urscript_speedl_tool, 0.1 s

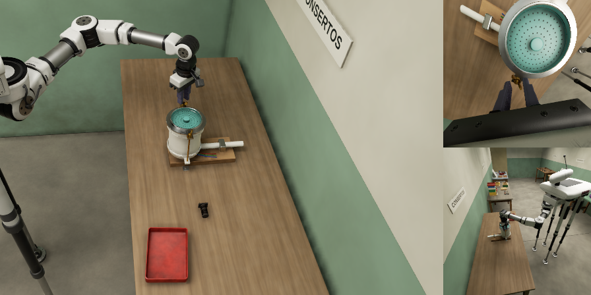R -19 976 1136, 0 100 1, -62 1 -78, 24. Base. Camera 1200, 9 73 68, 99 -13 0

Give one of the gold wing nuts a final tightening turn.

speedl(in_tool([0.081, 0.081, -0.086, 0.00, 0.00, -1.06]), a=5)
rq_move(209)
set_base([0.000, 0.000, 0.00])
